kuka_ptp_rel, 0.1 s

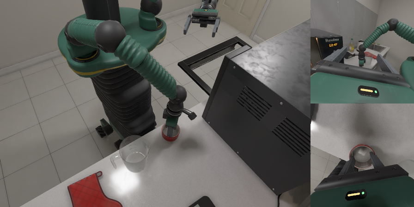R joints 3 60 29 90 140 -42 10, 523 -54 48, 0 0 -100, 57 -82 0, 54. L joints 65 18 14 137 68 91 18, 378 206 398, 51 -86 -7, -86 -50 -13, 110. Torso joints 806. Camera 823 -428 871, -45 40 -80, 64 76 2

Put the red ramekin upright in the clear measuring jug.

R: PTP_REL {A1 0.28, A2 -0.70, A3 0.35, A4 0.36, A5 0.20, A6 -0.41, A7 -0.10}
R: GRIP(65.8)
